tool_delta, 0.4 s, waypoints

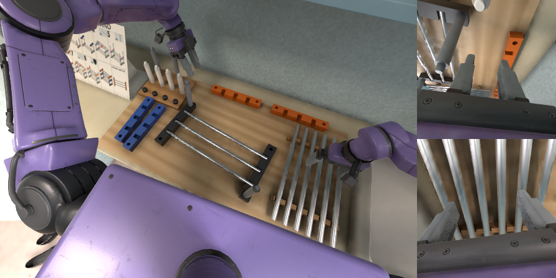R 402 551 163, 0 100 0, -94 0 34, 94. L -59 456 529, 35 91 -22, 53 0 85, 38. Base. Head 20 64. Camera 635, 0 90 44, 100 0 0

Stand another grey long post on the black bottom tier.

R500500500 L624534441495519487500 B500500500
